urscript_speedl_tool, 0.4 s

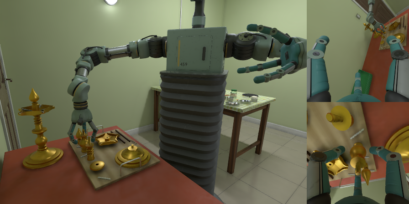R -325 381 760, 1 100 0, -98 1 22, 67, tips 0 -44 147, 35 20 147, -35 20 147. L 268 7 497, -98 11 17, 20 43 88, 142, tips 0 82 147, 71 -41 147, -71 -41 147. Base. Camera 459, 0 25 97, 100 -1 0

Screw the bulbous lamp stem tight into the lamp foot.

speedl(in_tool([0.000, 0.002, 0.027, 0.00, 0.00, 0.00]), a=5) # right
rq_move(180) # right
set_thumb([0.000, 0.024, -0.003]) # right
set_index([-0.014, -0.008, -0.004]) # right
set_middle([0.016, -0.009, -0.004]) # right
speedl(in_tool([0.000, 0.000, 0.000, 0.00, 0.00, 0.00]), a=5) # left
rq_move(0) # left
set_thumb([0.000, 0.000, 0.000]) # left
set_index([0.000, 0.000, 0.000]) # left
set_middle([0.000, 0.000, 0.000]) # left
set_base([0.000, 0.000, 0.000])
